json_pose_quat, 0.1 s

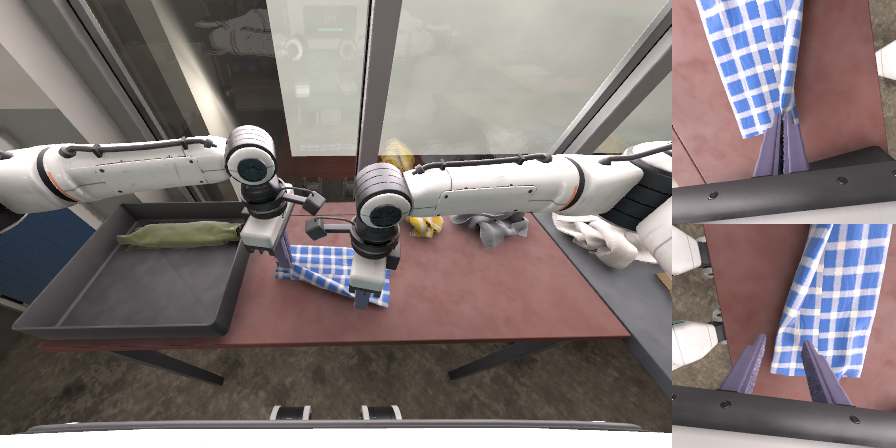R 351 -56 838, 0 0 -100, 98 -20 0, 50. L 413 110 853, 0 -1 -100, -99 15 0, 2. Base. Head 0 49. Camera 148 0 1276, 66 0 -75, 0 -100 0
{"right": {"position": [0.351, -0.056, 0.838], "rotation": [0.002, 0.776, 0.631, -0.001], "gripper": 0.050}, "left": {"position": [0.413, 0.110, 0.853], "rotation": [0.003, 0.653, -0.758, 0.001], "gripper": 0.002}, "base": [0.000, 0.000, 0.000], "head": [-0.002, 0.851]}

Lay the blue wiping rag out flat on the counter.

{"right": {"position": [0.351, -0.055, 0.825], "rotation": [0.002, 0.780, 0.625, -0.001]}, "left": {"position": [0.424, 0.109, 0.849], "rotation": [0.000, 0.636, -0.772, 0.004], "gripper": 0.001}}
